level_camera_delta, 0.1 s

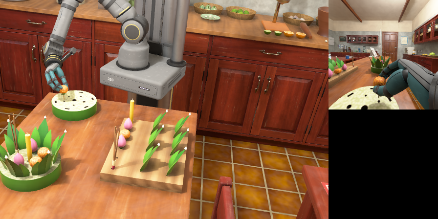R -309 581 1122, 60 58 -55, -40 -38 -84, 26, tips 13 19 104, 17 56 105, 4 58 105. Camera 678, 5 49 87, 100 -9 0

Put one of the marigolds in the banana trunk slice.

R501504500503500504485t501506499i500496499m500498499
